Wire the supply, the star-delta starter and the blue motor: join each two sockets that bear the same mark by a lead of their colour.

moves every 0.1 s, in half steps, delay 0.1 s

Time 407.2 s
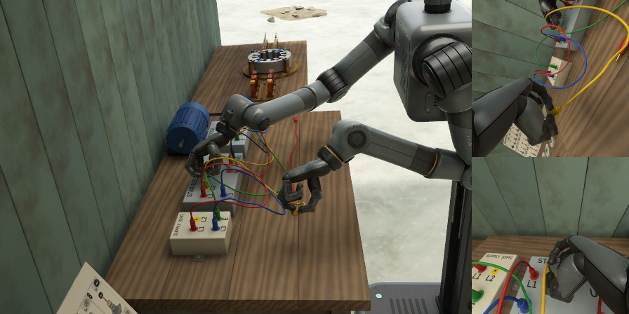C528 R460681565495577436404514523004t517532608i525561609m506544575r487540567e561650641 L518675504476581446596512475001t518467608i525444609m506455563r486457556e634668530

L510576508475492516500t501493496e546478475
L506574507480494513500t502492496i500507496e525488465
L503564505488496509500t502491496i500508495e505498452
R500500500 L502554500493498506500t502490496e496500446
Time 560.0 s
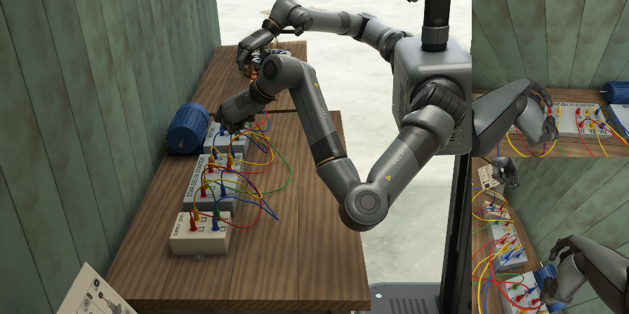C528 R497633643473596498417476449020t518521607i526571609m506544575r487540567e599623704 L487636555494583555596491525008t517471607i525436609m506456575r487460567e552659483

hold
hold
hold
hold
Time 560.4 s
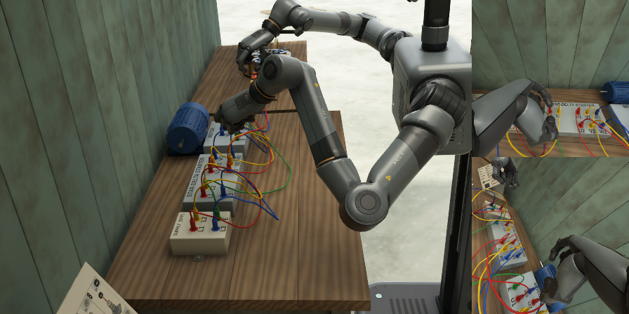C528 R497633643473596498417476449020t518521607i526571609m506544575r487540567e599623704 L487636555494584555596491525008t517471607i525436609m506456575r487460567e552659483

hold
hold
hold
hold
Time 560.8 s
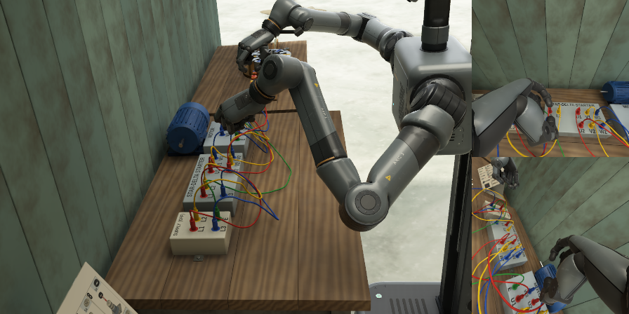C528 R497633643473596498417476449020t518521607i526571609m506544575r487540567e599623704 L487636555494584555596491525008t517471607i525436609m506456575r487460567e552659483

hold
hold
hold
hold
